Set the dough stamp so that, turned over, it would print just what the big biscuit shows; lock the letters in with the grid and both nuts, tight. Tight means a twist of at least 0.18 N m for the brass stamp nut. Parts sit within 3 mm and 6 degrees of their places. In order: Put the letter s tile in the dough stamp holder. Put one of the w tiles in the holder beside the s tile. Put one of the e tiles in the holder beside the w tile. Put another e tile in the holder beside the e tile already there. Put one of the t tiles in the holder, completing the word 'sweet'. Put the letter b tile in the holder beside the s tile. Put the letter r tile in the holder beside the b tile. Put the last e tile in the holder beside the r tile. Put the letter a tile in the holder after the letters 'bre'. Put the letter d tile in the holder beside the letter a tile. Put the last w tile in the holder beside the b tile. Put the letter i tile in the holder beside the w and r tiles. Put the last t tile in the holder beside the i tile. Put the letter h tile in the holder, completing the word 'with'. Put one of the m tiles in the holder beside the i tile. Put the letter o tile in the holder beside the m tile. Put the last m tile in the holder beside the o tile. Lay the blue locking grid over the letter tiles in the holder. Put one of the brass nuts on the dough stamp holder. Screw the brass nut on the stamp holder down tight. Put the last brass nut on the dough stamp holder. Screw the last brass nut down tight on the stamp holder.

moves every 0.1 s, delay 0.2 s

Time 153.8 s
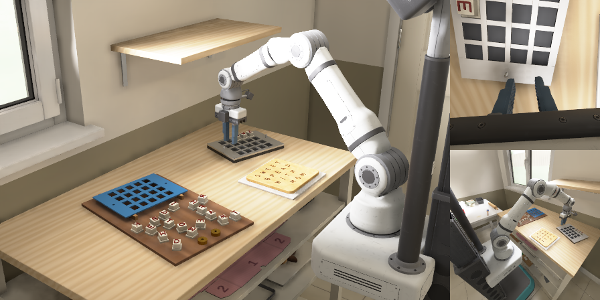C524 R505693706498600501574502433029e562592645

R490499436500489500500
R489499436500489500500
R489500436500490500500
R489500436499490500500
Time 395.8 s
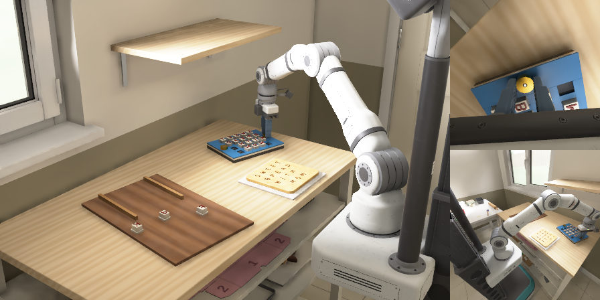C524 R541701748500600499535499406024e575608670

R500500500500507500500
hold
hold
hold
R500500500500502500510
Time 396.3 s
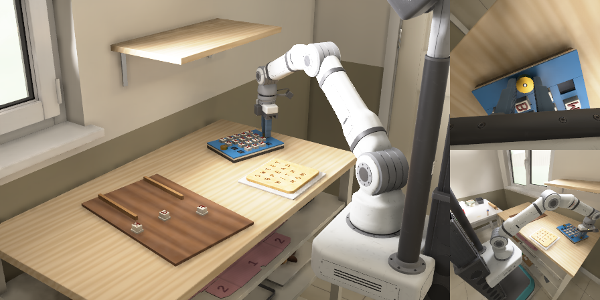C524 R541701748500600499530499405024e575608670

R500500500500502500507
R500500500500501500500
hold
hold
hold
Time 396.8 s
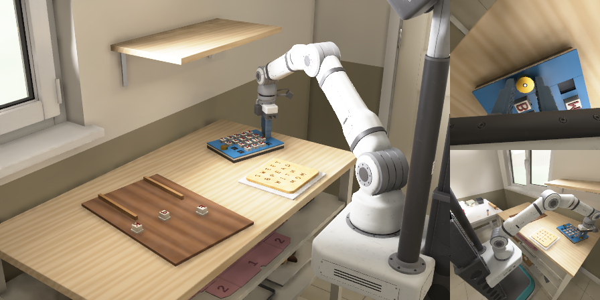C524 R541702748500600499529499404031e575608670

R500497500
R500491500
R500486500
R500483500
R502480496
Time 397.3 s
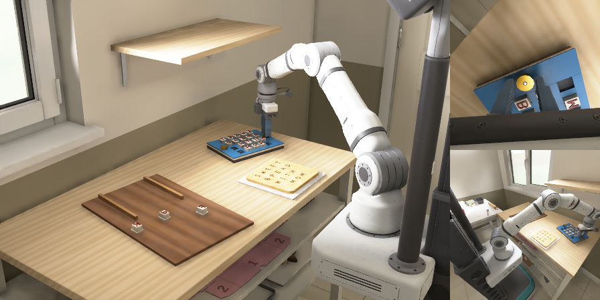C524 R541698748500600499529499404031e576607669

R506474489
R510469478
R514468469
R517469461
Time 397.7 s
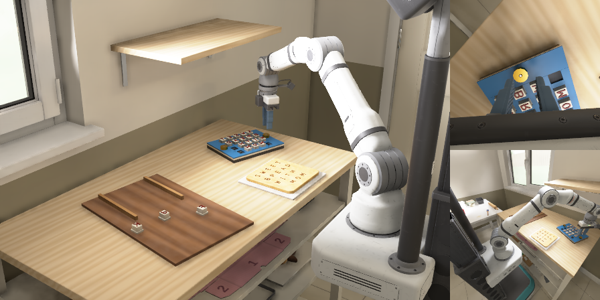C524 R543689744500600499529499404031e578600664

R520471456
R522472453
R522473453
R521474453
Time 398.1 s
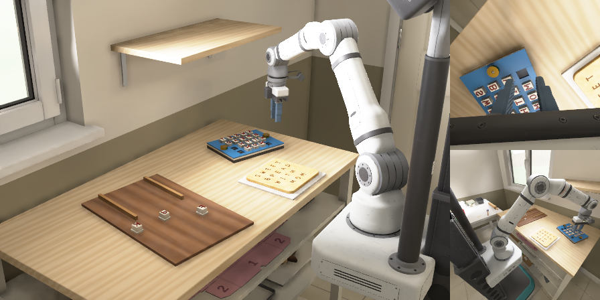C524 R550677727499600499529500404031e585584648

R521475453
R520481457
R517491464
R512500474
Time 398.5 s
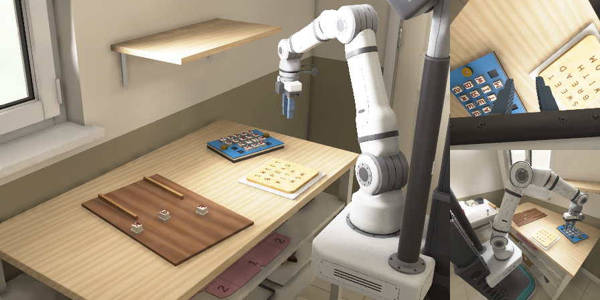C524 R559667708499600500529500404031e593573630

R507504484
R503504492
hold
hold
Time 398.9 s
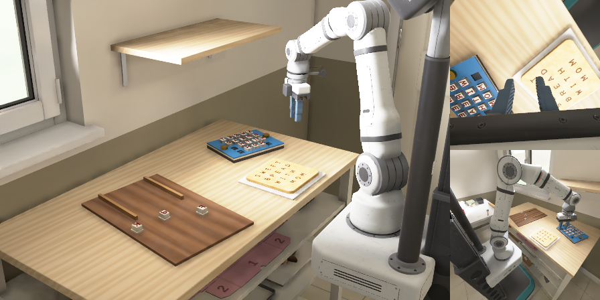C524 R562668700500600499529499404031e596570623

hold
hold
hold
hold
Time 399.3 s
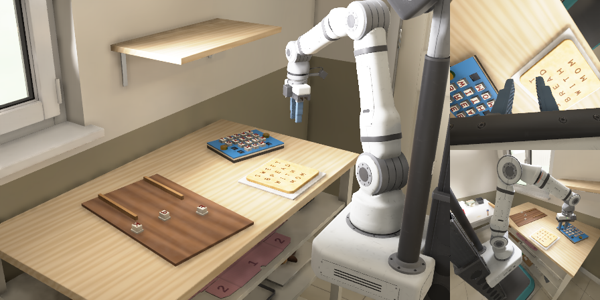C524 R562668700500600499529499404031e596570623

hold
hold
hold
hold
